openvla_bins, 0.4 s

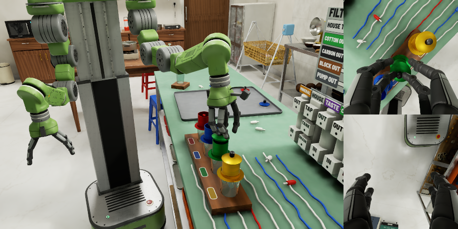R -456 151 950, 4 91 42, 92 -20 34, 126, tips 18 -74 147, 18 74 147, -18 74 147, -18 -74 147. L 170 52 793, 17 94 31, -67 34 -66, 30, tips 19 23 147, 18 -23 146, -18 -16 150, -18 10 147. Base. Camera 579, -4 -91 -42

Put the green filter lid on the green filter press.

128 128 128 128 128 128 255 128 128 128 128 128 128 128 128 128 128 128 128 128 129 128 128 128 128 61 128 128 128 128 128 128 128 128 128 128 128 128 128 128 128
